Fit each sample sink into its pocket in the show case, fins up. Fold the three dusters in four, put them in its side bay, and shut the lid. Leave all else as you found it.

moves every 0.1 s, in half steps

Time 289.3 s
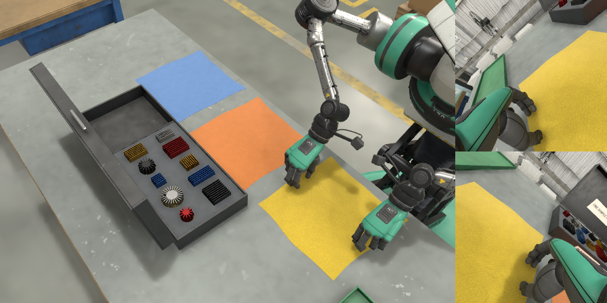C549 R552752436499600499421499439031t515520624i524567625m506567625r490540566l479539560e564677532 L588751388498600499579502561033t514480625i524432625m506433625r490460566l479461559e686690371

Rt500505500i500495500m500495500 Li500504500m500505500
Rt500505500i500495500m500495500 L499504497t500494500i500504500m500505500
Rt500505500i500495500m500495500 Lt500494500i500504500m500505500
Rt500505500i500495500m500495500 Lt500494500i500504500m500505500
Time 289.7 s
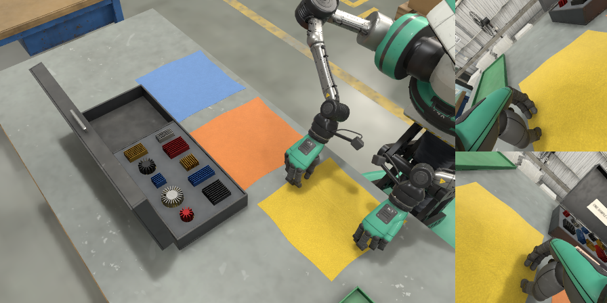C549 R552752436499600499421498439021t515525624i524560626m506560625r490540566l479539560e564677532 L588751388498600499579502561022t515475625i524437625m506439625r490460566l479461559e687690371

Rt500505500i500495500m500495500 Lt500493499i500504500m500505500
Rt500506500i500494500m500494500 Lt500493499i500504500m500505500
Rt500506500i500494500m500494500 Lt500494500i500504500m500505500
Rt500506500i500494500m500494500 Li500504500m500505500
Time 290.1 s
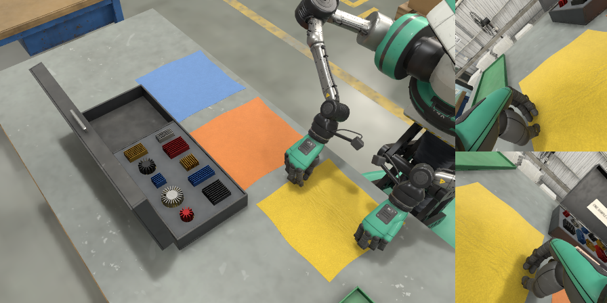C549 R552752435499600499421498439008t515530625i524553626m507553626r490540566l479539560e564677532 L588751388498600499579502561010t515468625i524442625m506446626r490460566l479461559e687690371

Rt500506500i500494499m500494500 Lt500495500i500504500m500505500
Rt500506500i500494499m500494500 Lt500493500i500505500m500505500
Rt500507500 L498506499t500493500i500505500m500505500
Rt500508499 Lt500493500i500505500
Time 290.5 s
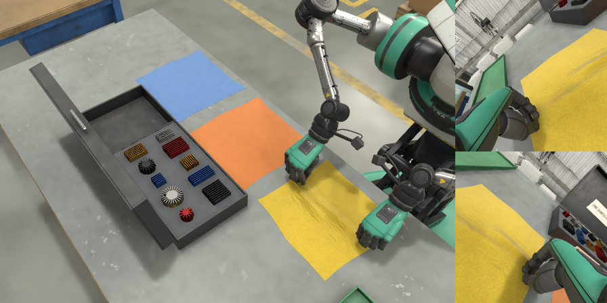C549 R552752435499600499421498439000t515535625i524546624m507547626r490540566l479539560e564677532 L588751388498600499579503561000t515463625i524447626m506452626r490460566l479461559e687690371

Rt500509499 Lt500492499i500505499
Rt500508499m500499499 Lt500491499i500505499
Rt500508499 Lt500492499
Rt500509499 L501506498t501491497i499502499m500504498
